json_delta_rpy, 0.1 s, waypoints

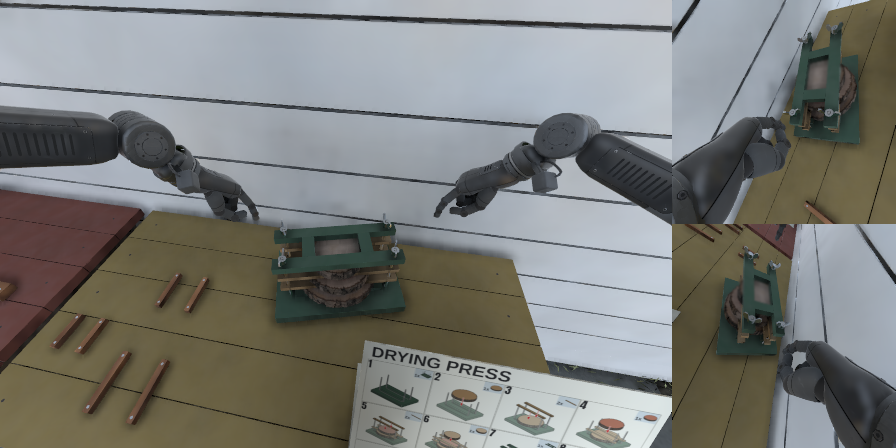R 476 -313 261, -7 -12 -99, 51 85 -14, 0, tips 32 78 94, 29 110 121, 6 40 64, -10 37 59, -22 37 55. L 466 216 270, -15 17 -97, -67 71 23, 0, tips 33 -78 94, 29 -110 122, 5 -40 64, -10 -37 59, -22 -37 55. Base. Camera 72 -4 683, 68 -2 -73, -4 -100 0

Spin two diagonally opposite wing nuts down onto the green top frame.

{"right": {"position": {"x": 33.6, "y": 75.6, "z": -6.7}, "rotation": {"roll": -1.7, "pitch": 0.8, "yaw": 3.1}, "thumb": {"thumb_x": -0.1, "thumb_y": 0.1, "thumb_z": -0.2}, "index": {"index_x": 0.0, "index_y": -0.2, "index_z": 0.1}, "middle": {"middle_x": 0.0, "middle_y": 0.0, "middle_z": -0.1}, "ring": {"ring_x": 0.0, "ring_y": 0.1, "ring_z": -0.1}, "little": {"little_x": 0.3, "little_y": 0.1, "little_z": 0.2}}, "left": {"position": {"x": 19.1, "y": -43.9, "z": -24.7}, "rotation": {"roll": -0.3, "pitch": -0.2, "yaw": -3.4}, "thumb": {"thumb_x": 0.0, "thumb_y": -0.2, "thumb_z": 0.2}, "index": {"index_x": 0.1, "index_y": 0.0, "index_z": 0.0}, "middle": {"middle_x": 0.0, "middle_y": 0.1, "middle_z": -0.2}, "ring": {"ring_x": 0.0, "ring_y": -0.1, "ring_z": -0.1}, "little": {"little_x": 0.1, "little_y": -0.3, "little_z": 0.1}}, "base": {"forward": -0.1, "left": 0.4, "turn_left": 0.0}}
